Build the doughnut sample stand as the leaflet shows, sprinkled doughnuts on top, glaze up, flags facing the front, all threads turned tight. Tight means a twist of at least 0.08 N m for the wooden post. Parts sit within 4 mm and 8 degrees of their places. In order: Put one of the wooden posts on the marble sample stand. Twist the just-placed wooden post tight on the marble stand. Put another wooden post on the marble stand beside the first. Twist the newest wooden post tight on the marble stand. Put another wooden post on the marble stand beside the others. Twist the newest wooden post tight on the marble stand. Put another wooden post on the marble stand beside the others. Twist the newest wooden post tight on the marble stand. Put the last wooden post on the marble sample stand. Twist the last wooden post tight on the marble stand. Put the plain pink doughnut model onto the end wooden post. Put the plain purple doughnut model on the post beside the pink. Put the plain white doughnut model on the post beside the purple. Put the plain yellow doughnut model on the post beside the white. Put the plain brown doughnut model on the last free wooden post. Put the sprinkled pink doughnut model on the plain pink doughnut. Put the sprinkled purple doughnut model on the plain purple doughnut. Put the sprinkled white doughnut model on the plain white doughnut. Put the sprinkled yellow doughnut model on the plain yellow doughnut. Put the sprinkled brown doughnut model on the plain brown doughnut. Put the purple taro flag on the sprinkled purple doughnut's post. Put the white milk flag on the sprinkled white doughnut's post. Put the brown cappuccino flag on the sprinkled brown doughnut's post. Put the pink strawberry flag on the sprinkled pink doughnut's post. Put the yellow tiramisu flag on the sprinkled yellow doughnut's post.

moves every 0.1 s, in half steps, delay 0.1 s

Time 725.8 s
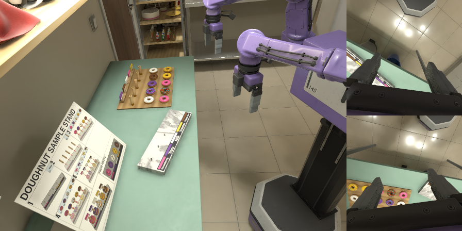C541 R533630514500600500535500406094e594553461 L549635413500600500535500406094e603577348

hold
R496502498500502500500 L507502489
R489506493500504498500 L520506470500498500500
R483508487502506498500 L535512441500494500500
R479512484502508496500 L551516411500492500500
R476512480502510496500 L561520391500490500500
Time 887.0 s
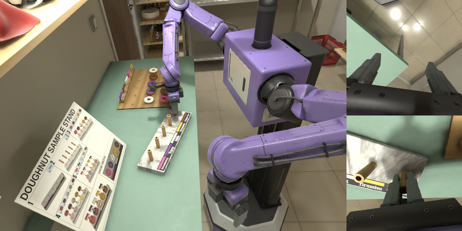C541 R483684467500600500497500600015e495583536 L520657328500600500552500414094e601583330

R500500500500652500500
R500500500500652500500
R500500500500652500500e526446443
R500500500502652500500
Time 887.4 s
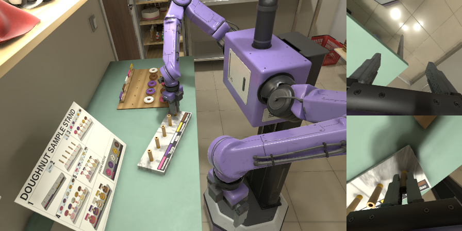C541 R482684467500600499572500570015e498574529 L520657328500600500552500414094e601583330

R500500500502654500500
R500500502502654500500e535450429
R502500502500654500500
R502500502500652500500
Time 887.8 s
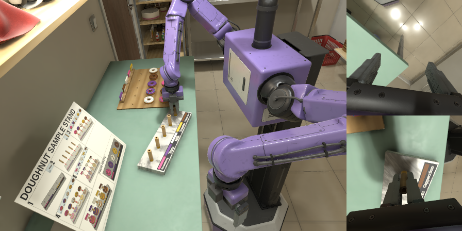C541 R482684467500600500600500493015e502566519 L520657328500600500552500414094e601583330

R502500502500652500500
R502500502502652500500
R502500502502652500500e539478428
R502500502502652500500
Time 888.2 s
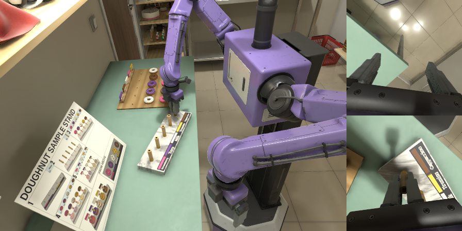C541 R482684467500600500562500421015e509560507 L520657328500600500552500414094e601583330

R502500502500654500500
R502500500500654500500
R502500500500654500500
R502500500500652500500
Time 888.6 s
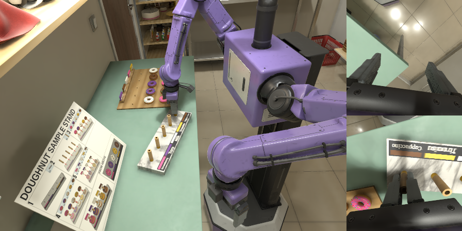C541 R482684467500600500482500402015e514557497 L520657328500600500552500414094e601583330

R502500500500652500500
R502500500502626500500
R502500500502582500500
hold
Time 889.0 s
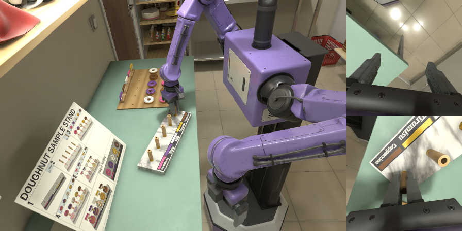C541 R482684467500600499418500443015e520557487 L520657328500600500552500414094e601583330

hold
R502500500500502500500
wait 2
R502500500500500500510
R502500500500500500508
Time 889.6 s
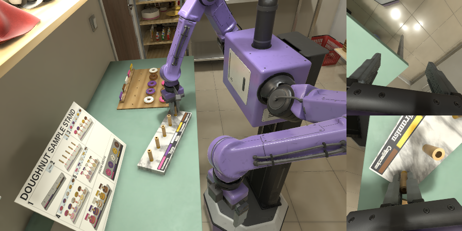C541 R482684468500600500412500452015e521557485 L520657328500600500552500414094e601583330

hold
hold
R500500500500492500500
R500500500500452500500e486500522
